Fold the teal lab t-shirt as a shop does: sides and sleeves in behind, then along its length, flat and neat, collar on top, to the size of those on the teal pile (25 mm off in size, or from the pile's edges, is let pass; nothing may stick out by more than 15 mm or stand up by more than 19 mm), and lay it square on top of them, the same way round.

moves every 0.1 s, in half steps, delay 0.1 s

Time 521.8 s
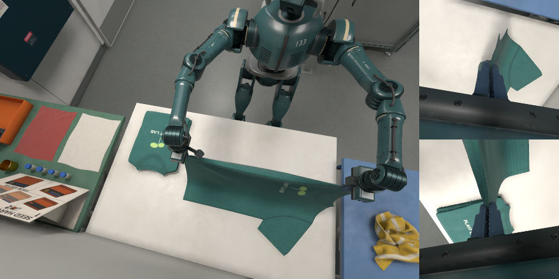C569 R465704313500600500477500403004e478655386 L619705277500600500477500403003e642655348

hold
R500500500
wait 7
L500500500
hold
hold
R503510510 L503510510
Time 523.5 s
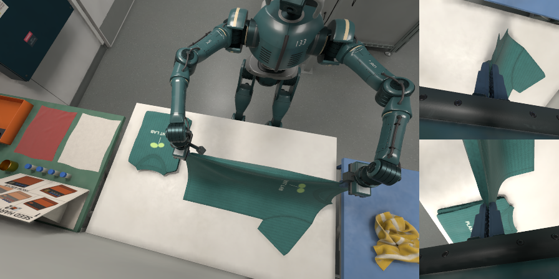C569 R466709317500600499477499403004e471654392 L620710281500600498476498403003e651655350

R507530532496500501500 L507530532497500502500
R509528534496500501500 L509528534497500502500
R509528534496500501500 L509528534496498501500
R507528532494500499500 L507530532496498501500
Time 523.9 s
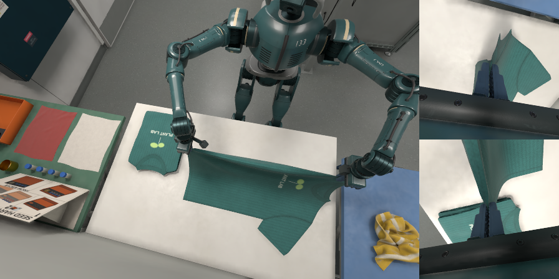C569 R468716325498600495477495403004e460655402 L622716289499600495477495403003e664657355

R506530533494500499500 L507530532494500502500e539502520
R506530533496500501500 L507530532494500502500
R507530532494500502500 L507528532494500502500
R507528532494500502500 L507530532494500502500
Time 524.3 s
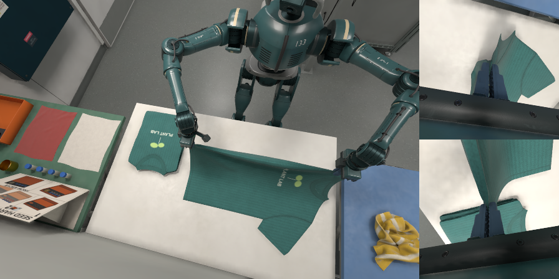C569 R470722332498600491477491403004e455656409 L624723296498600491477491403003e672658359

R507530532494500502500 L509530531493500501500
R507530532493500501500 L507528532493500501500
R506530533493500501500 L507530532494500502500
R506528533493500501500 L507530532494500502500
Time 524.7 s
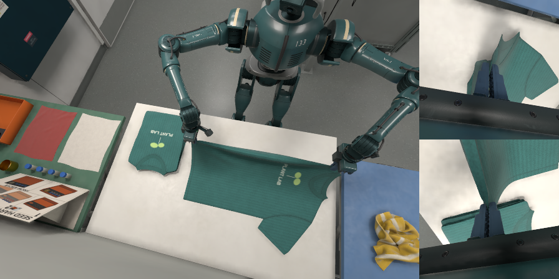C569 R471728338497599486477486404004e451658415 L625728302497599486477486404003e678660362

R507530532491500502500e487502528 L510530533491500502500
R507530532492500503500e486502531 L509530531491500502500
R507528532492500503500 L507530532491500502500
R507530532491500502500 L507530532491500502500
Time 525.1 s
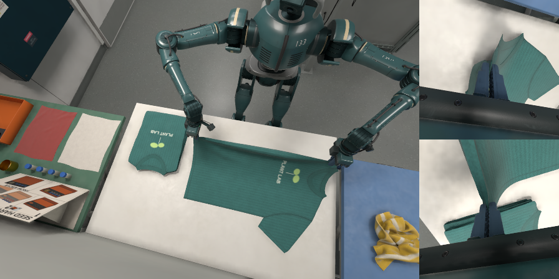C569 R473735346495598480477480405004e447660423 L627735310495598480477479405003e685663368

R506530531491500502500 L507528532491500502500
R504520522 L506518521
L502508509498500501500
hold
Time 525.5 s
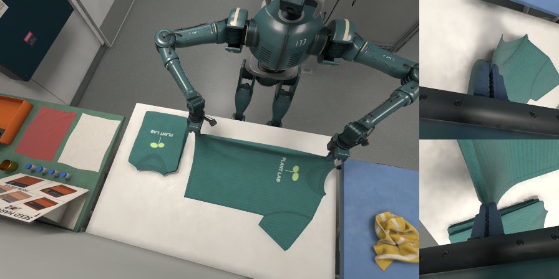C569 R474739350494597476477476406004e446662427 L628739314494597476477475406003e688665372

hold
hold
hold
hold
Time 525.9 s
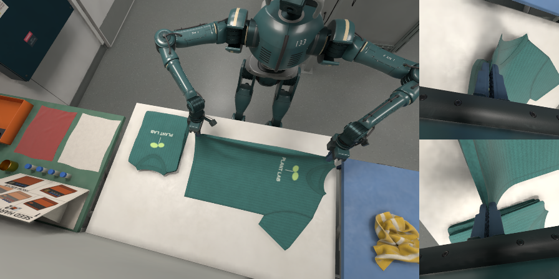C569 R474739350494597477477476406004e446662427 L628739314494597476477476406003e689665372

hold
hold
hold
hold
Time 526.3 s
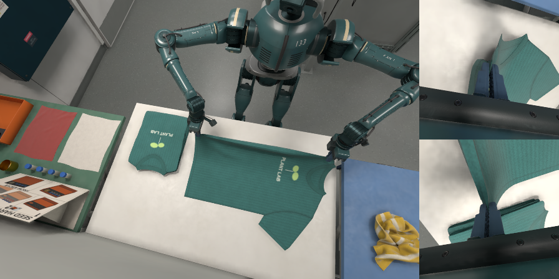C569 R474739350494597477477476406004e446662427 L628739314494597476477476406003e689665372

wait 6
Re497510505
Re495526507
Re493538511
Re493544511
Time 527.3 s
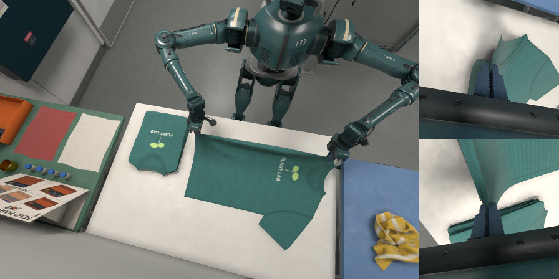C569 R474739350494597476477476406004e445667428 L628740314494597476477476406003e689665372

R500500500e495538509
R500502500e497538510 Le500504500
Re499538506 Le501498502
Re499538508
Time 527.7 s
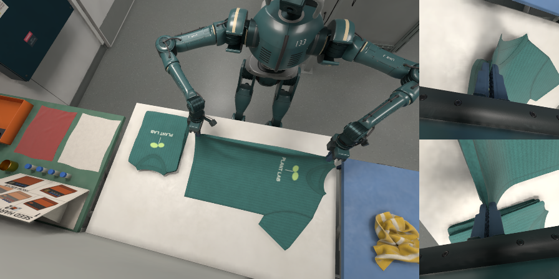C569 R474739350494597476478476406004e444673429 L628740314494597476477476406003e689666372

R500500500499500498500e501536507
R500500500e502542509
Re503544508
Re507544502
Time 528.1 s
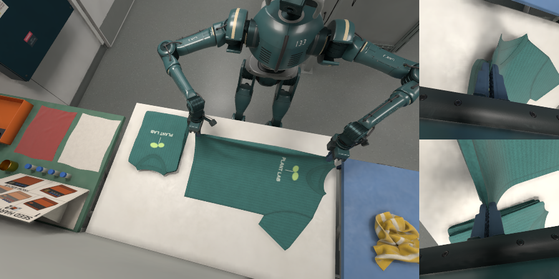C569 R474739350495597476477476406004e444681431 L628739314494597476477476406003e688665372

Re507542502
Re508542504
R500500500e511544501
Re513544500
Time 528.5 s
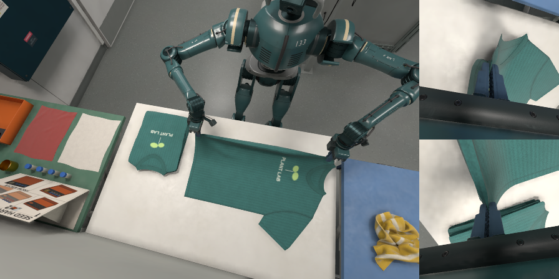C569 R474739350495597476477475406004e447692431 L628739314494597476477476406003e688665372

Re514546502
R501500502e519550498
Re522552498
Re526554495
